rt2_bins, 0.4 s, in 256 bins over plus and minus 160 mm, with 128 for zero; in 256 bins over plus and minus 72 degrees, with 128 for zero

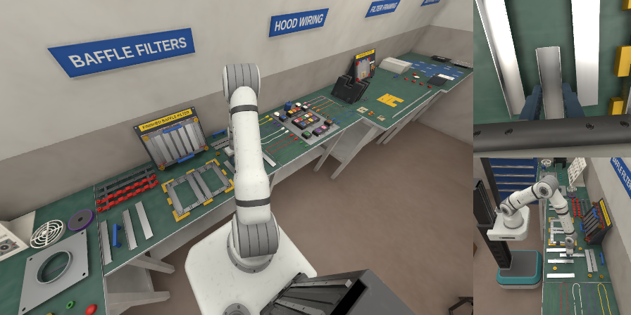R 495 -223 16, 0 1 -100, 1 100 1, 29. Base. Camera -12 107 769, 53 -36 -77, -56 -83 0

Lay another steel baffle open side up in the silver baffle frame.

0 124 139 161 128 128 128 199 128 128 128
